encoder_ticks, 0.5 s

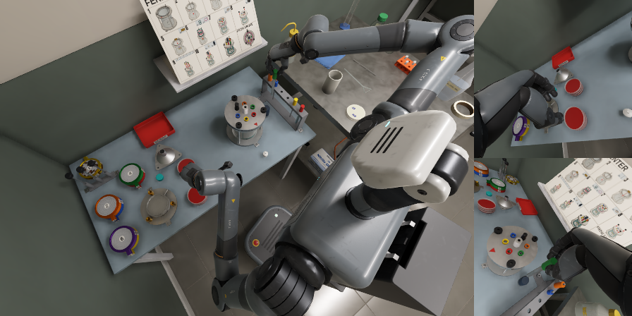R joints 38 120 -46 126 104 -34 8, 502 -389 358, 0 -1 -100, 95 31 0, 10, tips 16 32 123, 25 60 124, 6 58 124, -14 43 56. L joints 9 27 -34 133 2 -97 45, 475 132 245, 1 1 -100, -100 -3 -1, 37, tips 17 -20 124, 26 -73 125, 6 -73 125, -13 -40 66. Torso joints 781. Base. Camera 180 229 1043, 27 -30 -92, -77 -64 -2
2481,3413,1523,3485,3234,1658,2141,10,16,32,123,25,60,124,6,58,124,-14,43,56,2153,2356,1664,3564,2066,943,2564,37,17,-20,124,26,-73,125,6,-73,125,-13,-40,66,781,0,0,2048

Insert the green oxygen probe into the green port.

2447,3179,1589,3528,2767,1445,2683,0,18,46,119,24,53,122,6,52,121,-13,42,57,2151,2357,1664,3567,2065,943,2565,37,17,-20,124,26,-74,125,6,-73,125,-13,-40,67,782,0,0,2048
